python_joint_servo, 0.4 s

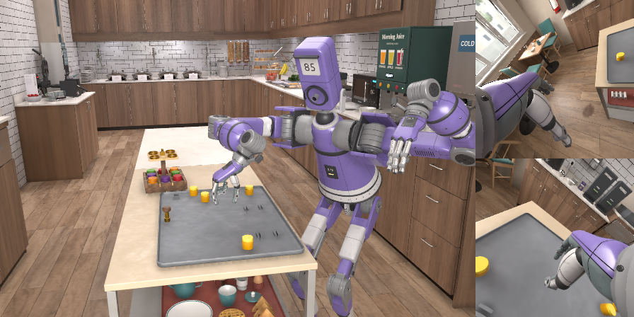R joints 129 32 -93 104 59 -100 105, 573 -119 120, 0 0 -100, 80 -59 0, 28, tips 15 17 124, 15 77 125, 6 43 74, -10 40 66. L joints 152 93 -74 119 94 -97 26, 388 392 299, 0 0 -100, -100 0 0, 96, tips 15 12 123, 21 -106 124, 4 -106 125, -13 -107 122. Torso joints 326. Base. Camera 1536 770 632, -73 -63 -27, -65 76 -2
right.servo_j([2.250, 0.557, -1.616, 1.811, 1.036, -1.749, 1.833])
right.gripper.move(0.028)
right.move_thumb(0.015, 0.017, 0.124)
right.move_index(0.015, 0.077, 0.125)
right.move_middle(0.006, 0.043, 0.074)
right.move_ring(-0.010, 0.040, 0.066)
left.servo_j([2.658, 1.620, -1.296, 2.068, 1.642, -1.689, 0.453])
left.gripper.move(0.096)
left.move_thumb(0.015, 0.012, 0.123)
left.move_index(0.021, -0.106, 0.124)
left.move_middle(0.004, -0.106, 0.125)
left.move_ring(-0.013, -0.107, 0.122)
torso.move(0.326)
base.move(0.000, 0.000, 0.000)

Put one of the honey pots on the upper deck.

right.servo_j([2.206, 0.227, -1.618, 1.470, 1.016, -1.732, 1.844])
left.servo_j([2.656, 1.623, -1.298, 2.070, 1.642, -1.686, 0.453])
torso.move(0.328)
